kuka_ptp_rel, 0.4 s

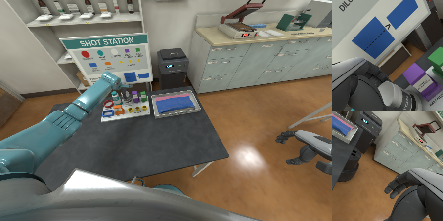R joints 12 111 -35 139 39 -37 75, 357 -377 203, 0 0 -100, 100 -1 0, 62, tips 15 8 124, 21 86 125, 4 85 125. L joints 45 37 -31 70 24 -63 39, 612 410 87, 1 1 -100, -91 -41 -1, 44, tips 15 -16 124, 21 -75 125, 4 -74 125. Torso joints 359. Base. Camera 125 17 609, 61 14 -78, 22 -98 0

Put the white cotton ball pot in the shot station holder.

R: GRIP(62.7)
L: PTP_REL {A1 -0.10, A2 -0.27, A3 -0.09, A4 -0.48, A5 -0.24, A6 0.47, A7 0.07}
L: GRIP(28.7)
